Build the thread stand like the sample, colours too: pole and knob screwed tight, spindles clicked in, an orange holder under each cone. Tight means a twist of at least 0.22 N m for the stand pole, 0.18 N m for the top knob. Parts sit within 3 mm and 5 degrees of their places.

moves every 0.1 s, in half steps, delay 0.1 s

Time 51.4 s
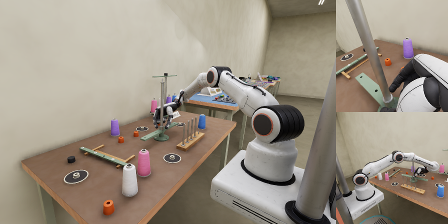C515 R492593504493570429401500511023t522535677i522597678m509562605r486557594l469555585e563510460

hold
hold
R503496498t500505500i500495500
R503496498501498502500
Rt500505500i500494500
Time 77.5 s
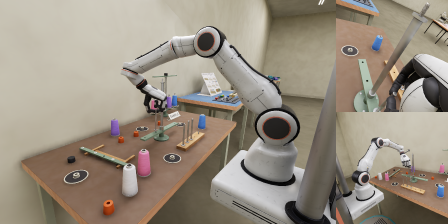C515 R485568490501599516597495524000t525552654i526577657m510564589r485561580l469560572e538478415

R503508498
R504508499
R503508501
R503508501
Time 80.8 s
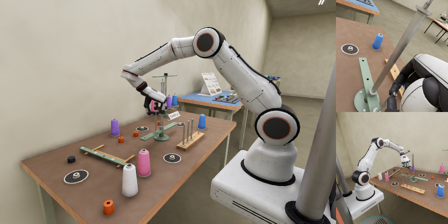C515 R485571490501599516597495524000t524552654i526577657m510564589r485561580l469560573e537478415

R503500501
R503504501
R502508499
R502510499
R502514499
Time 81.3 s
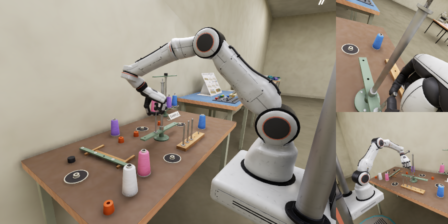C515 R485571490501599517597495524000t524552654i526577657m510564589r485561580l469560573e537478415

R503520498497500499500
R503524498
R503528498
R503532498
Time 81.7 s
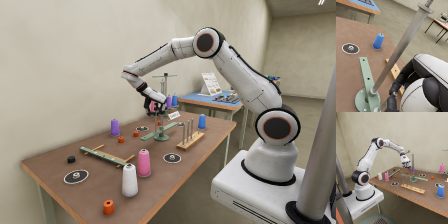C515 R485572490501599517597495524000t524552653i526577656m510564589r485561580l469560573e537479415

R501500502500500500500
R502498499499500498500
hold
hold
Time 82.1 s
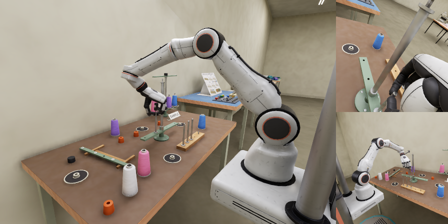C515 R485572490501599516597495524000t524553654i526577657m510564589r485561580l469560573e537479415

hold
hold
R502502496
R502500496
R502496496
hold
R502494496
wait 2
Rt502513494i503487493
R501492497t500500499i500499500l500500501
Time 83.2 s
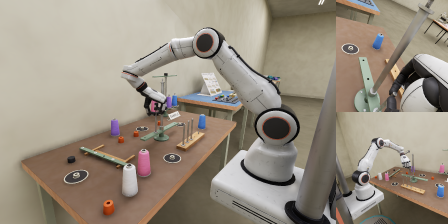C515 R485571490501599516597495524000t525553654i527577657m510564589r485561580l469560573e537478415

Rt500499500i500501500l500500501
R502494499t500498500i499501499l501500500
R502486499t500498500i499501499l501500500
R502474499t500498500i499502499
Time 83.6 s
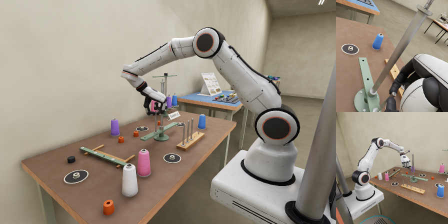C515 R485570490501599516597495524001t524550655i526580658m510564589r485561580l469560573e537478415

R502468499t500492500i499510499m500498506r500499502l501498503
R503468498500502500500t500489500i498515498m500497510r501495505l500498504
R514466493500506500500t500493500i499510499m499498511r501497508l501497507
R533462485499512503500t500498500i500503500m499500509r500499505l500499505
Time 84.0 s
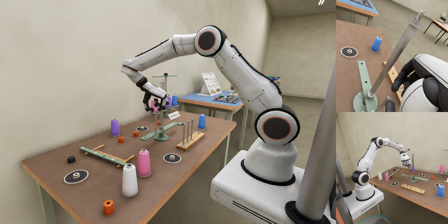C515 R485564489501599516597495523014t524541655i524592656m510561597r486557584l469557576e538477414

R558464472499512503500r500500503l500501504
R578468461499508503500m500500503r500500503l501500502
R589482453m500500502l501500502
R592496451500498500500r500500503
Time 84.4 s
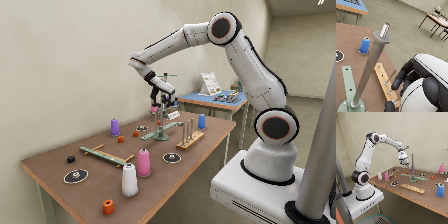C515 R498557483499599516599498517015t524541655i525593656m509561604r486557590l469557582e548468409

R591510449500494500500r500500503l500499502
R587520447500492500500r500500503
R580534447499492498500l501499501
R566542452497494499500
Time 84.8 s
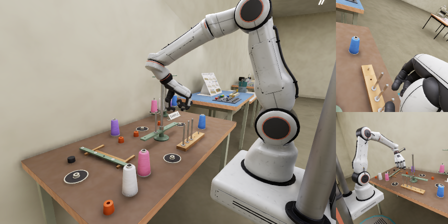C515 R517560472497598517598499522015t524541655i525593656m509561605r486557593l469556584e566458398

R545544464l501500501
R524536479500500500500
R510520490
hold
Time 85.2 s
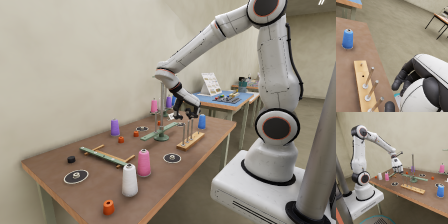C515 R526569465496598517597500524015t524541655i525593656m509561605r486557594l470556585e573455393

hold
hold
hold
hold
R500500500
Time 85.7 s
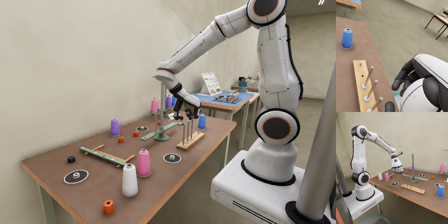C515 R526569465496599516597500524015t524541655i525593656m509561605r486557594l470556585e573455393

hold
hold
hold
R500514510
R498528518
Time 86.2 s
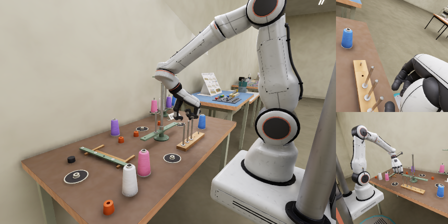C515 R526569465496599517597500524015t524541655i525593656m509561605r486557594l470556585e571455394

R498540518
R500544514
R503540508
R503528501
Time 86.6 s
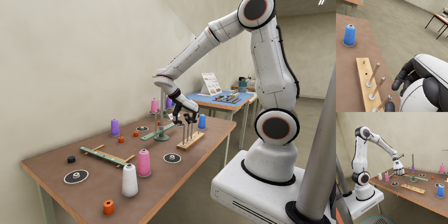C515 R525579469497599516597499524015t524541655i525593656m509561605r486557594l470556585e566458398

R502514499
hold
hold
hold
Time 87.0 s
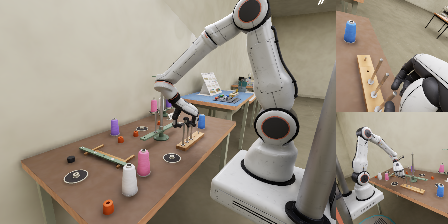C515 R525582469497599516597499524015t524541655i525593656m509561605r486557594l470556585e565458399

R502496499t500505500i500495500
hold
R500496500i500495500
Rt500502500i501495500
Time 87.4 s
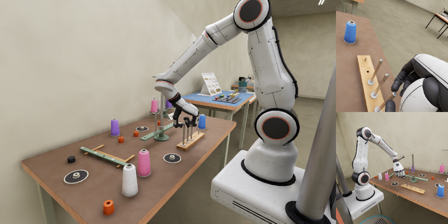C515 R525581469496599516597500524009t524545655i525589657m509561605r486557594l470556585e565458399

Ri501495500
R502500499t500502500i501495500
Rt500503500i500495500
Rt500504500i500495500
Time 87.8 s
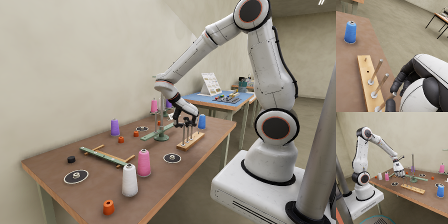C515 R525581469496599516597500524003t524548655i526583657m509561605r486557594l470556585e565458399

Rt500504500i500494500
Rt500504500i501494500
Rt500499499i500499499
Rt501503498i501496497m500501499r500500498l500500498
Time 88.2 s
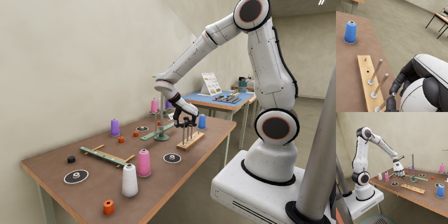C515 R525581469496599516597500524000t524551655i526578658m509561605r486557594l470556585e565458399

Rt501508496i501492495m500500496r500500496l500500496
Rt501511495i502490494m500500495r500500496l501500496
Ri502491495m500500495r500500496l501501496
Rt502511496i502490495m500500495r500500496l501501496
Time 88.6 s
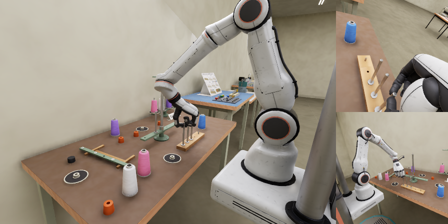C515 R525581469497599516597499524000t524552654i527577656m509562600r486557589l470556580e565458399

R502496499m500500496r500500496
R502484499m500500496r500501496l500501497
R500470500500498500500m500500496r499501496l500501497
R499464503500490500500m500500496r499501496l500501497
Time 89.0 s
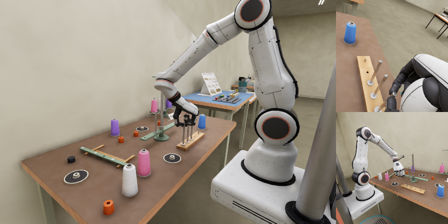C515 R525578469496599516597499524000t524552654i526578657m509562594r486557584l470558576e567457398

R499464506500482500500m500501496r499501497l500501497
R496458515500474500500
R490448524501468502500m500502498r500502498l500501498
R485444535501464502500
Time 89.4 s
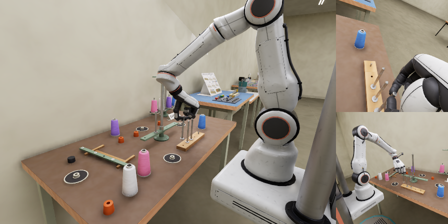C515 R523569472493599515591500542000t524552654i526578657m509563590r486559581l469559573e574455393

R481446540500464500500
R479452546500466500500r499502499
R478458549501466502500
R478464549503464501500
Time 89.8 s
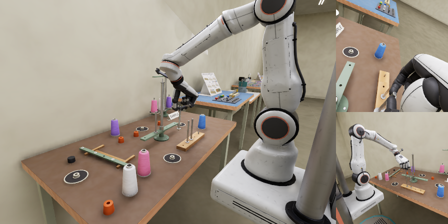C515 R518558482489599512576501565000t524552654i526578657m509564589r485561579l469559572e578454391

R477470548503464501500
R476474550501466502500
R476480550501466502500
R477488552502464503500
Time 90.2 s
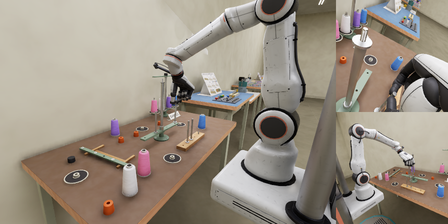C515 R513553491487599508558501581000t524552654i526578657m509564589r485561579l469559572e579454391

R476494550502464503500
R476500550504466502500
R476506550501466502500
R480514548501466502500
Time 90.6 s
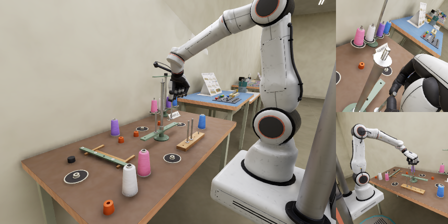C515 R507553502485599504534501594000t524552654i526578657m509564589r485561579l469559572e578454395

R481518547502464503500
R482526541502464503500
R483530536502466503500
R489534527502468503500
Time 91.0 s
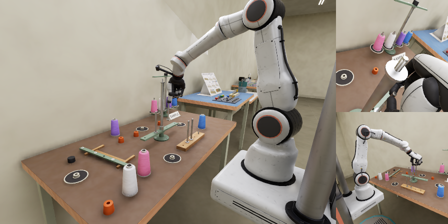C515 R503558512484599500506501600000t524552654i526578657m509564589r485561579l469559572e575456401

R494532519502470503500
R498528508501476502500
R501522502501484502500
R502514499
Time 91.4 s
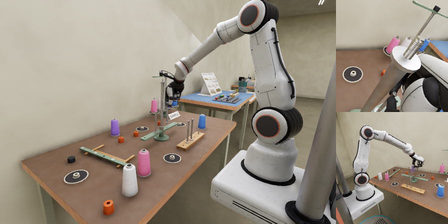C515 R501565515484599497484501599000t524552654i526578657m509564589r485561579l469559572e573458407

R502504499
hold
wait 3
R501498497
hold
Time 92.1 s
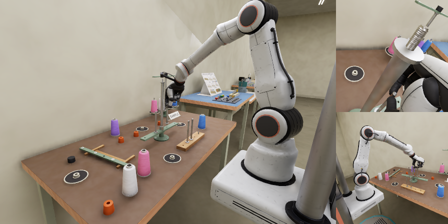C515 R501565515484599497484501599000t524552654i526578657m509564589r485561579l469559572e573458408

hold
hold
R503502498503500501500
R503508498504500502500
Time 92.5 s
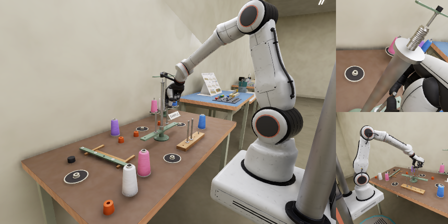C515 R501566515484599497484500599000t524552654i526578657m509564589r485561579l469559572e573458407

R503512498504500502500
R503512498504500502500
hold
hold
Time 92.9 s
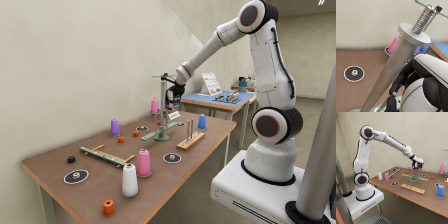C515 R501568515482598500484498599000t524552654i526578657m509564589r485561579l469559572e573458407

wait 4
R503498501
hold
hold
hold
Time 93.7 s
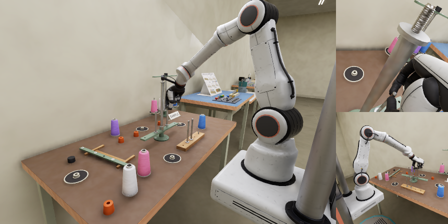C515 R501568515482598500484497599000t524552654i526578657m509564589r485561579l469559572e574458407

R502500499
R500504500
R500508500
R502508499
R502506499
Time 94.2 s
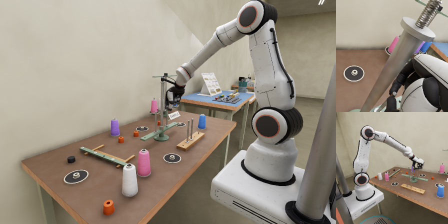C515 R501570515482598500484497599000t524552654i526578657m509564589r485561579l469559572e573458408

R502506499
R502508499
R502508499
R502506499
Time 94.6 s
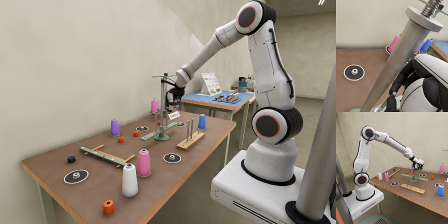C515 R501572516482598500484497599000t524552654i526578656m509564589r485561579l469559572e573459409

hold
hold
R502498499
hold
hold
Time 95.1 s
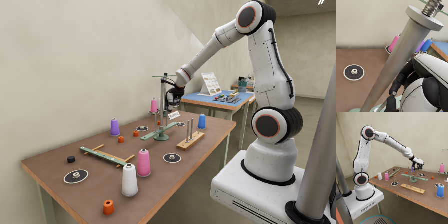C515 R501571516482598500484497599000t524552654i526578656m509564589r485561579l469559572e573459409

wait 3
R503502498t504516492i503484491m500500501r500500501l501500501
R503506498t505523488i505478486
R502510499t505524487i505477485
R502516499m500500499r500501499
R503520498
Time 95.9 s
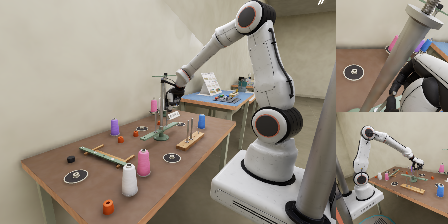C515 R501572516482598500484497599000t525552654i526577656m509564590r485561580l469559573e572459409

R502524496
R502528496t503524488i505476485l500500499
R503532498
R503536498499500498500
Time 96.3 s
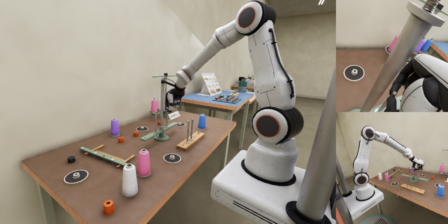C515 R501572516481598501484496599000t525552653i526577656m509564589r486561580l469559572e572459409

R500500500500500500500
R502500499499500498500
hold
hold
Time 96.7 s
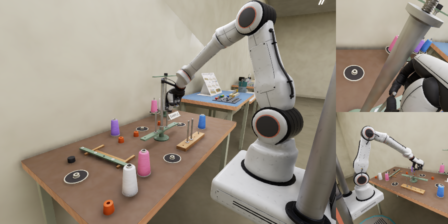C515 R501572516482598501484496599000t525552654i527577657m509564589r486561579l468559572e573459409

hold
hold
R502500499499500498500
R502498499
hold
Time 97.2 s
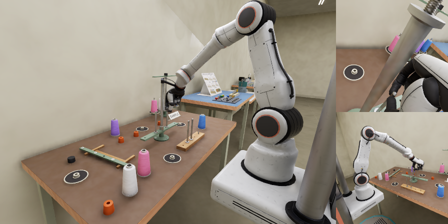C515 R501572515483599500484497599000t525552654i527577657m509564589r486561579l468559572e572459409

R502496499
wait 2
Rt501513494i502487493
R502494499t500500499i500499500
Rt500499500i500501500
R502494499t500498500i500502500
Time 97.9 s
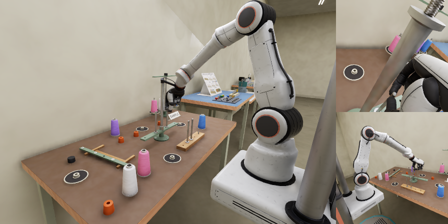C515 R501571515483599500484497599000t524551654i526578658m509564589r486561579l468559572e572459409

R502484499i500502499
R502474499t500498499i500502499
R502468499t500492500i499510499m500498506r500497504l501498505
R502464499t500485502i498514500m500499508r500496505
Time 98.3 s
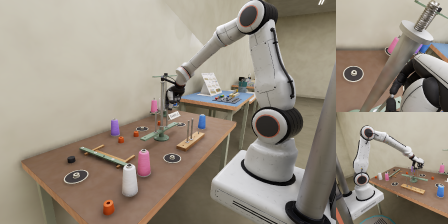C515 R501567516483598500484497599005t524547654i526583656m509563591r486560581l469559573e574458407

R502452503499498503500t499487501i498514500m500500508r500497509l501497508
R504440512499500503500t500495500m500500509r500499507l500499505
R503430537498508504500t500500499m500499507r500500506l500500504
R498430560499516506500m500499505r500500503l501500502
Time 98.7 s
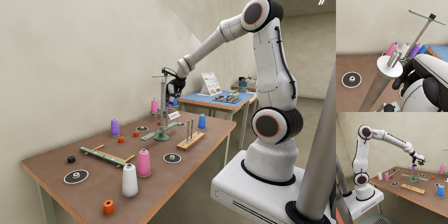C515 R501554520481598500486497599022t524536655i524597656m509562603r486557590l469556581e575457406

R487452580497526507500r500500503l501500502
R474478586498534508500m500500501l501500502
R461498580500536507500m500500501r500500502l501500502
R450504568502536506500
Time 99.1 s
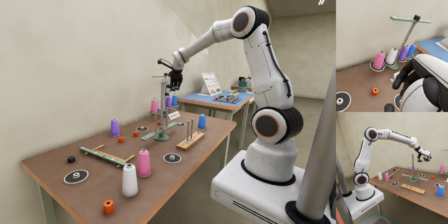C515 R496548537476597503509499600022t524536655i524597656m509562605r486557593l470556584e568463417

R438508558505538507500l500499501
R430510546505538507500
R420508528506536508500
R416506512506536508500
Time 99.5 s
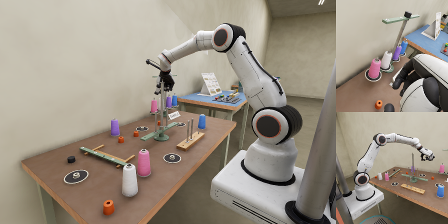C515 R483550548473596510534500594022t524536655i524597656m509562605r486557594l469555585e558472426

R414508491506536508500
R420518472506534508500
R439546457507528510500
R463574450506520508500
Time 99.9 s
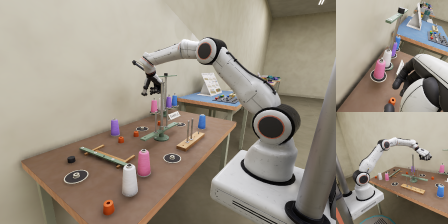C515 R465553546471593521557499582022t524536655i524597656m509562605r486557594l469555585e543484430

R485594457505510507500
R497602471
R504606481499498503500
R504606488501496504500
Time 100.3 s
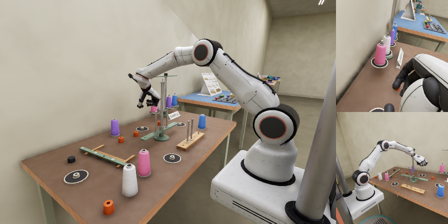C515 R461574538469592526563499578022t524536655i524597656m509562605r486557594l469555585e539485428

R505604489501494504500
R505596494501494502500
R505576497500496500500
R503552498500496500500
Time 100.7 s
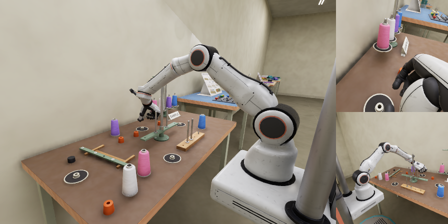C515 R462597536467591525560500580022t524536655i524597656m509562605r486557594l469555585e536490430

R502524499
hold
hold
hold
